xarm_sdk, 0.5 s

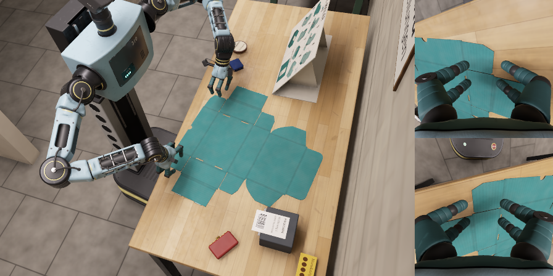R 360 -191 848, 0 34 -94, 1 94 34, 49, tips 19 -32 120, 19 33 122, -19 33 122, -19 -33 122. L 361 195 850, 0 -34 -94, 0 94 -34, 50, tips 19 35 125, 19 -31 123, -19 -31 123, -19 31 123. Base. Camera 931 -696 2119, -33 43 -84, 87 47 -10
right.set_servo_cartesian([359.6, -190.8, 848.0, 160.0, -0.2, 179.8])
right.set_gripper_position(375)
right.move_thumb(18.7, -32.3, 119.6)
right.move_index(18.6, 33.1, 122.1)
right.move_middle(-18.6, 33.2, 122.1)
right.move_ring(-18.6, -33.1, 122.1)
left.set_servo_cartesian([360.8, 194.8, 849.5, -160.0, 0.1, 179.8])
left.set_gripper_position(378)
left.move_thumb(18.6, 35.0, 124.8)
left.move_index(18.6, -30.8, 123.0)
left.move_middle(-18.6, -30.8, 123.0)
left.move_ring(-18.6, 30.6, 123.0)
base.move(0.0, 0.0, 0.0)

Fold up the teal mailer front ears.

right.set_servo_cartesian([359.5, -190.1, 820.3, 160.1, -0.2, 179.8])
right.set_gripper_position(246)
right.move_thumb(18.5, -23.4, 109.1)
right.move_index(18.6, 23.0, 109.0)
right.move_middle(-18.6, 23.1, 109.0)
right.move_ring(-18.6, -23.0, 109.0)
left.set_servo_cartesian([360.6, 194.1, 821.9, -160.1, 0.0, 179.9])
left.set_gripper_position(272)
left.move_thumb(18.6, 25.6, 109.8)
left.move_index(18.6, -25.6, 109.9)
left.move_middle(-18.6, -25.4, 109.5)
left.move_ring(-18.6, 25.2, 109.5)
